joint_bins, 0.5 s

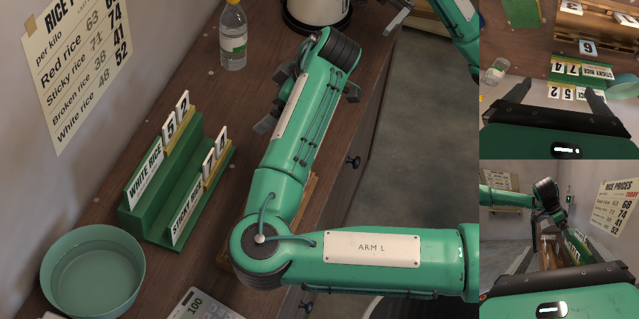R joints 9 34 22 129 -69 76 -49, 444 -255 309, 32 95 -7, 92 -29 28, 110. L joints 84 16 -76 111 58 -102 83, 559 -25 229, 50 -3 -86, 7 100 0, 110. Torso joints 601. Camera 306 908 1316, 20 -58 -79, -95 -33 0

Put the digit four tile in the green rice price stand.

done
